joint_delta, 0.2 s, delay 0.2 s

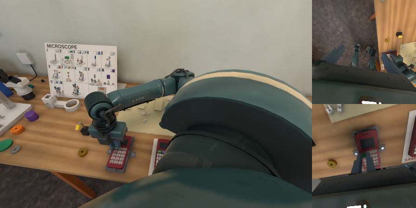R joints 52 53 -66 127 -111 97 132, 345 -197 835, 0 0 -100, -90 -43 0, 13. L joints 121 24 -98 83 -63 98 -122, 471 96 1120, 0 0 -100, 0 -100 0, 110. Torso joints 353. Base. Head -57 43. Camera 74 -69 1287, 40 -61 -68, -84 -55 0

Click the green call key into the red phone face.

R482525513503504458483495 B500500500 E500500
